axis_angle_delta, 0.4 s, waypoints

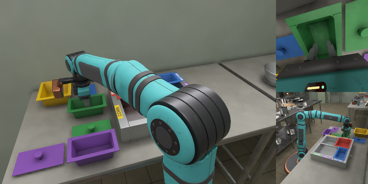R 657 215 45, 0 0 -100, -100 5 0, 32. Camera -59 189 585, 79 -25 -57, -31 -95 -1

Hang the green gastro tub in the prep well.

position: 0.0 0.0 -0.3; gripper: 6.0
